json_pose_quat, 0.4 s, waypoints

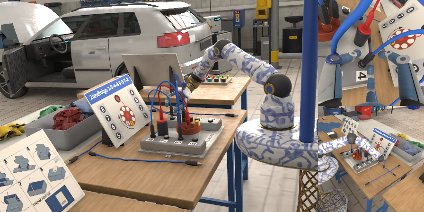R 609 -141 933, 35 80 -48, 92 -40 0, 44, tips 0 -35 146, 24 14 145, -23 13 146. Base. Camera -65 1461 1496, 40 -87 -30, -91 -39 -9
{"arm": {"position": [0.609, -0.141, 0.933], "rotation": [0.279, -0.719, -0.473, -0.427], "gripper": 0.044, "thumb": [0.000, -0.035, 0.146], "index": [0.024, 0.014, 0.145], "middle": [-0.023, 0.013, 0.146]}, "base": [0.000, 0.000, 0.000]}

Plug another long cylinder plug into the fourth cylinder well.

{"arm": {"position": [0.608, -0.141, 0.933], "rotation": [0.278, -0.719, -0.475, -0.425], "gripper": 0.037, "thumb": [0.000, -0.029, 0.147], "index": [0.022, 0.013, 0.147], "middle": [-0.022, 0.013, 0.147]}}
